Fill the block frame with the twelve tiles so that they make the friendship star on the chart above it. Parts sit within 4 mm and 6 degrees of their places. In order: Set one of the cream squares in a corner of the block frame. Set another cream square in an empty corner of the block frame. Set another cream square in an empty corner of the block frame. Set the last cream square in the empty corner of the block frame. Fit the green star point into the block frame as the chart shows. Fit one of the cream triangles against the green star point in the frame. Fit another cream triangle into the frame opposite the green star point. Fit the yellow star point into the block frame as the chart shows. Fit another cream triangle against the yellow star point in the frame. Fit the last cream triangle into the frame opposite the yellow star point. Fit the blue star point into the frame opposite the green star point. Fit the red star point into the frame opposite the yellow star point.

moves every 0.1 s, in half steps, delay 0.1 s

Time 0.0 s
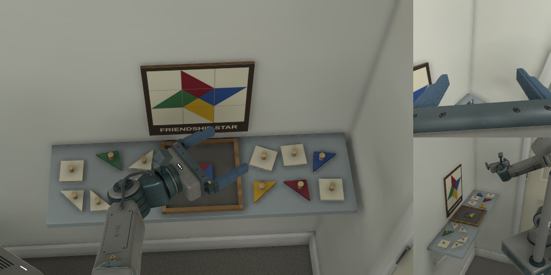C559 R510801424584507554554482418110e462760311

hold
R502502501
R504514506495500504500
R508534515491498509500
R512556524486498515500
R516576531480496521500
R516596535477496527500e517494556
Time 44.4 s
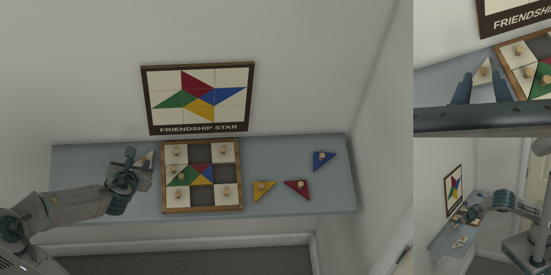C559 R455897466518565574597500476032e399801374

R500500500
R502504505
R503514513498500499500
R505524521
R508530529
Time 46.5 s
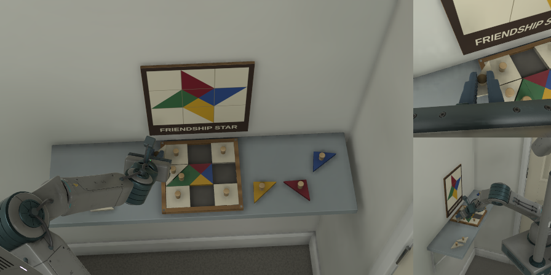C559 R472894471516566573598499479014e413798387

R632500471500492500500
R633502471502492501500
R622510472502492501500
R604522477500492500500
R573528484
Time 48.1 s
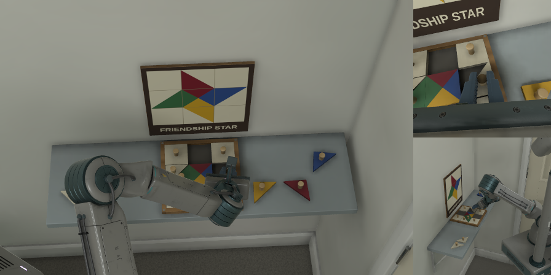C559 R513903463508566575599501488014e442808409

R501508498500498500500
hold
hold
R500502500500500500510
R500502500500500500507
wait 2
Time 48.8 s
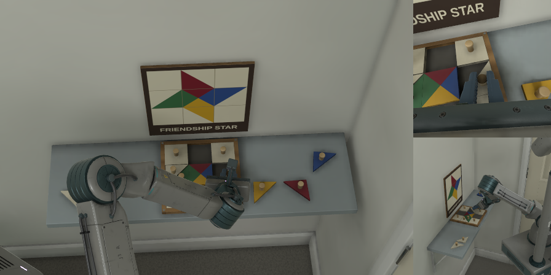C559 R513904462508565575599501489014e442808409

hold
hold
R500498500
R500488500
R501476498
R501472498
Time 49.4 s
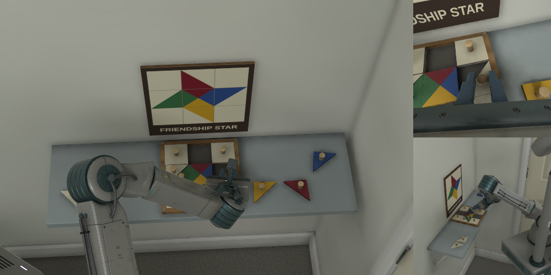C559 R513903462508565575599501489021e442807408

R504476497500500500511
R513486491500496500500
R528494481500490500500
R554496465500480500500e569512519
R573496450500472500500e596518524
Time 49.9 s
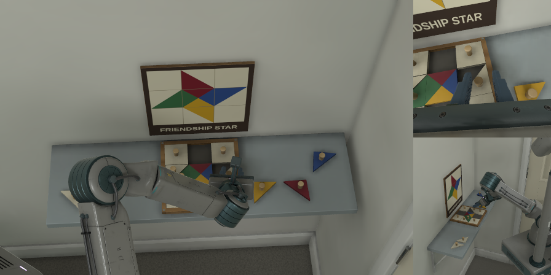C559 R517899460504566575600501494032e449805409

R581496442499468502500e611520520
R575496446499470502500e605520513
R556496461500478500500
R535498475500486500500
R514498489
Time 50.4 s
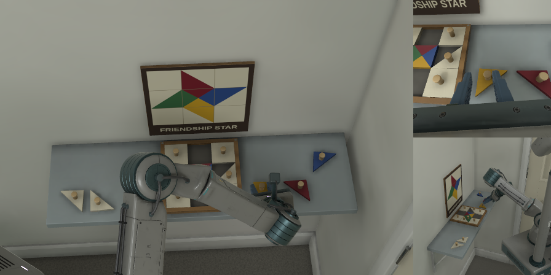C559 R535898448486566574598501518032e472809412

R505500496
hold
hold
R497510510
R495520518
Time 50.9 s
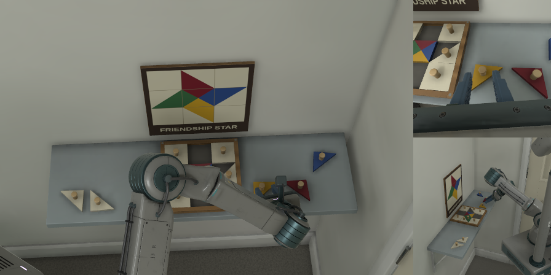C559 R536898447484566574598502519032e473810412

R494528526
R494530529501500498500
R495526527
R496520521
R499512511
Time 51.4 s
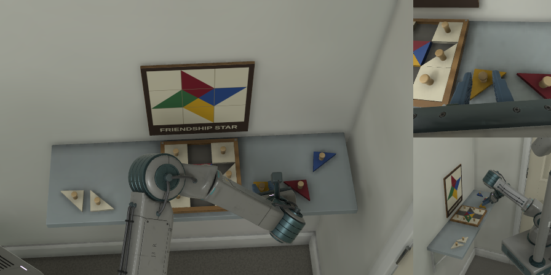C559 R534904454485565574598501520032e472815415

R498506504500500500475
R500500500
hold
hold
R500498500
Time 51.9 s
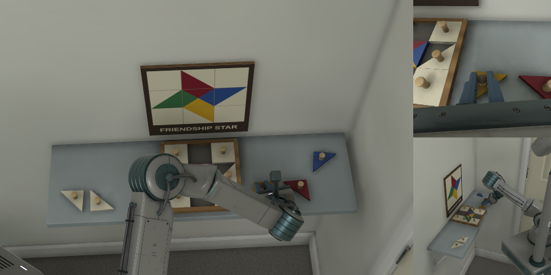C559 R534906454485566574598501520014e472815415

R500486500
R498472499500502500500
R491454500500510500500e466466487
R482446500500520500500e445456481
R471458499500534500500e421452475
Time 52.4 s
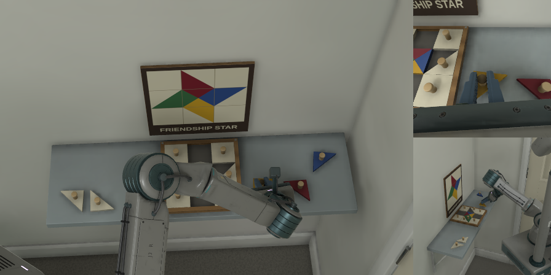C559 R533897455490566575599501513014e466809412

R462478496500548500500e402458472
R454494497500556500500e388468470
R453498496500558500500e379476465
R453500496500560500500
R453500496498560499500
